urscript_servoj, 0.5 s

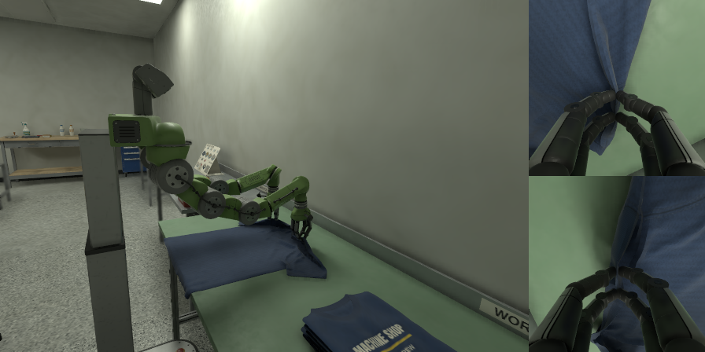R joints -9 47 9 51 133 129 -35, 682 -103 873, 8 0 -100, -100 4 -8, 0, tips 18 -6 148, 18 9 148, -18 4 148, -18 -5 147. L joints -5 43 20 44 131 132 8, 676 150 880, 4 0 -100, 62 78 3, 0, tips 18 5 147, 18 -9 148, -18 -9 148, -18 5 148. Torso joints 659. Base. Camera -68 -1086 1435, 47 85 -22, 88 -48 3
servoj([-0.1620, 0.8229, 0.1636, 0.8939, 2.3193, 2.2522, -0.6082]) # right
rq_move(255) # right
set_thumb([0.018, -0.006, 0.148]) # right
set_index([0.018, 0.009, 0.148]) # right
set_middle([-0.018, 0.004, 0.148]) # right
set_ring([-0.018, -0.005, 0.147]) # right
servoj([-0.0816, 0.7562, 0.3505, 0.7594, 2.2947, 2.3016, 0.1353]) # left
rq_move(255) # left
set_thumb([0.018, 0.005, 0.147]) # left
set_index([0.018, -0.009, 0.148]) # left
set_middle([-0.018, -0.009, 0.148]) # left
set_ring([-0.018, 0.005, 0.148]) # left
set_torso([0.659])
set_base([0.000, 0.000, 0.0000])

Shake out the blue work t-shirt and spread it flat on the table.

servoj([-0.1582, 0.8510, 0.1190, 0.8967, 2.3871, 2.1221, -0.4724]) # right
rq_move(254) # right
set_thumb([0.018, 0.031, 0.120]) # right
set_index([0.018, -0.041, 0.105]) # right
set_middle([-0.018, -0.044, 0.104]) # right
set_ring([-0.018, 0.041, 0.106]) # right
servoj([-0.0327, 0.7846, 0.3316, 0.7282, 2.3527, 2.2137, -0.0623]) # left
set_thumb([0.018, -0.031, 0.120]) # left
set_index([0.018, 0.040, 0.106]) # left
set_middle([-0.018, 0.039, 0.106]) # left
set_ring([-0.018, -0.044, 0.104]) # left
